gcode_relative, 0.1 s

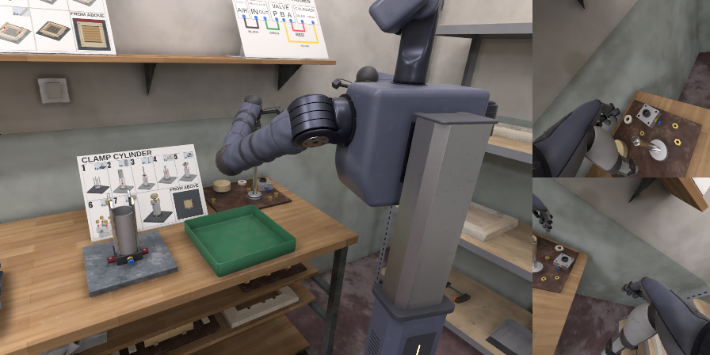R 521 -94 368, 0 0 -100, 100 -7 0, 96, tips 15 -12 123, 21 106 124, 4 106 125, -13 107 122, -28 104 102. L 663 226 255, 1 0 -100, -98 22 -1, 80, tips 15 1 125, 21 -94 126, 4 -95 126, -12 -94 122, -27 -92 108. Camera -652 519 647, 90 -24 -37, -24 -97 4

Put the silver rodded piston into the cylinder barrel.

T2 G91 G1 X0.2 Y-0.1 Z-10.4 A0.0 B0.0 C0.0 S59.9
T2 M100 (thumb) 0.0 -4.0 0.0
T2 M100 (index) 0.0 3.7 0.0
T2 M100 (middle) 0.0 4.4 0.0
T2 M100 (ring) 0.0 4.4 0.0
T2 M100 (little) -0.4 4.5 0.3
